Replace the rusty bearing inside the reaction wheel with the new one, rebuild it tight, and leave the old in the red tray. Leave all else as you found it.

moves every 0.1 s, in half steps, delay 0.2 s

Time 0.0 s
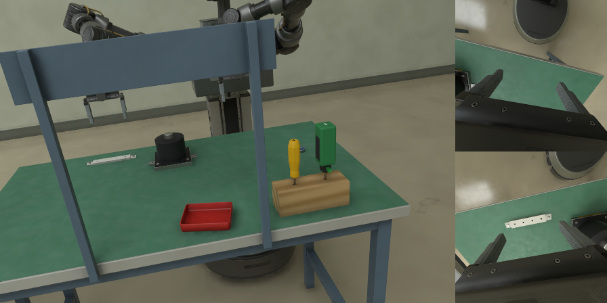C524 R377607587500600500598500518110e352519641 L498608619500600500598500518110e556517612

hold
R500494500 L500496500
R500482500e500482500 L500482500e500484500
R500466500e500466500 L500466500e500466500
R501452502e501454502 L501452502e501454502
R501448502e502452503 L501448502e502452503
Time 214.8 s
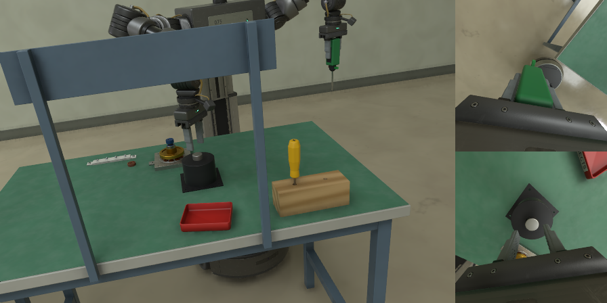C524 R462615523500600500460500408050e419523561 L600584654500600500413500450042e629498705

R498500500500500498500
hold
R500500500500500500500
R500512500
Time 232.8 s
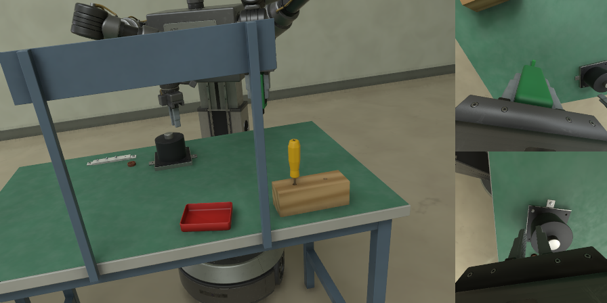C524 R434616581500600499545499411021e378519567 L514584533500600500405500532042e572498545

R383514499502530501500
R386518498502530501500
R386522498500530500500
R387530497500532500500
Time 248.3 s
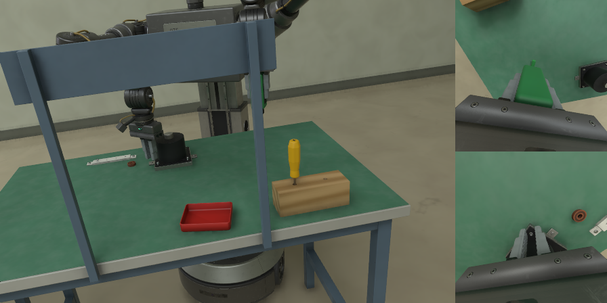C524 R418632547500600500416500554021e366538568 L514584533500600500405500532042e572498545

R412494544500528500500e416490545
R405496552500532500500e408492554
R404496554500532500500
R404496554502532501500
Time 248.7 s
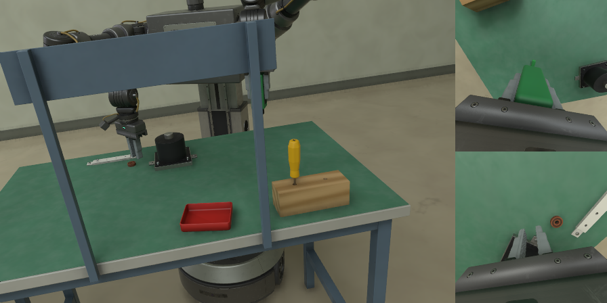C524 R401631555500600500427501569021e350537577 L513584533500600500405500532042e572498546

R406498550502530501500
R406500550500530500500
R402504553500532500500
R402508553500532500500e432504588
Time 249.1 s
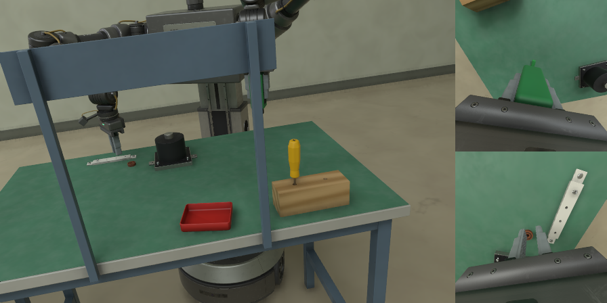C524 R381631565500600500445500583021e332537592 L514584533500600500405500532042e572498546

R415520547502528501500e444506576
R430536537500526500500
R455546524500520500500
R481544512
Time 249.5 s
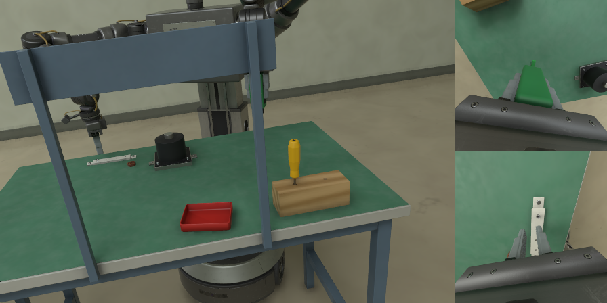C524 R363635575501600500464501593021e320540609 L513584533500600500405500532042e572497545

R496532502
hold
hold
hold
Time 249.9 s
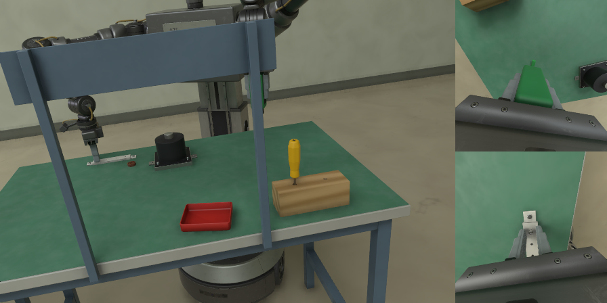C524 R360642577501600500468500595021e319545611 L513584533500600500405500532042e572497545

R500500500
R500500500500502500479
hold
hold
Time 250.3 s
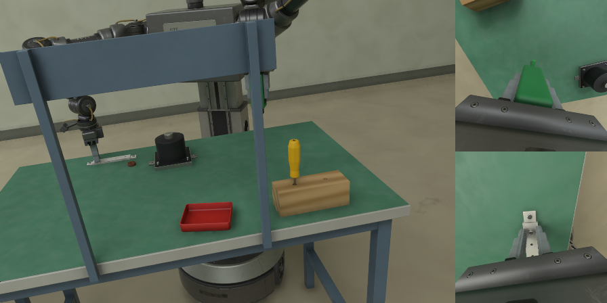C524 R360642577500600500468500595020e319545611 L513584533500600500405500532042e572497545

hold
hold
hold
R500486500
R500462500
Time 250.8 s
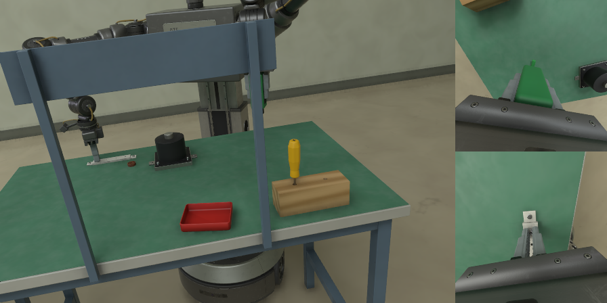C524 R360642577500600500468500595008e319545611 L513584533500600500405500532042e572497545

R512448503500504500500
R535448505500516500500
R564460506502526501500e528472454
R589478508502532501500e546480429
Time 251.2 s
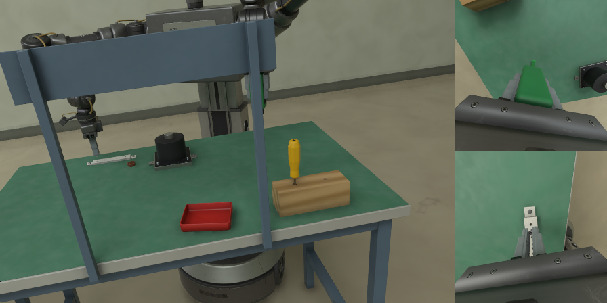C524 R364633577501600499473501596008e319539610 L513584533500600500405500532042e572497545

R610492509500536500500e564482410
R614500509500538500500e578482403
R611504510500538500500e586492405
R612506512501540498500e598502410
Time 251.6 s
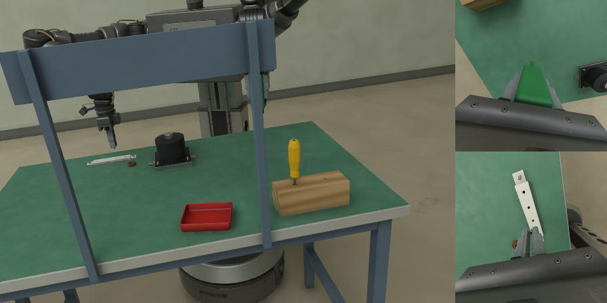C524 R387630579499600500501500600008e332535593 L514584533500600500405500532042e572498545

R608508512501538498500
R600508510501536498500
R583506502500528500500
R563502489500516500500
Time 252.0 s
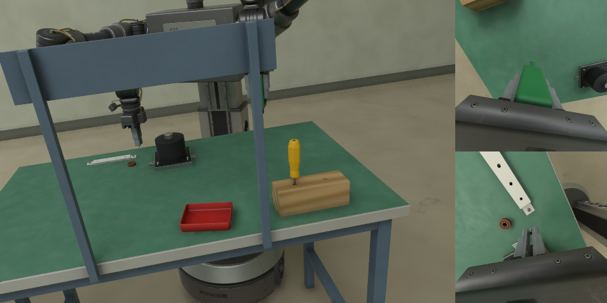C524 R407632581500600500525500597008e353536575 L513584533500600500405500532042e572497545

R545508483
R532520482
R517520487
R506512494
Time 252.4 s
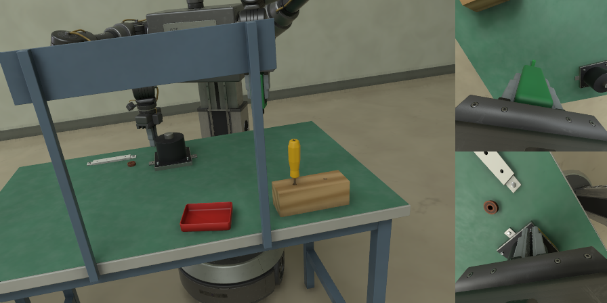C524 R418634578500600500532500595008e364539569 L514584533500600500405500532042e572498545

hold
hold
hold
R500504500
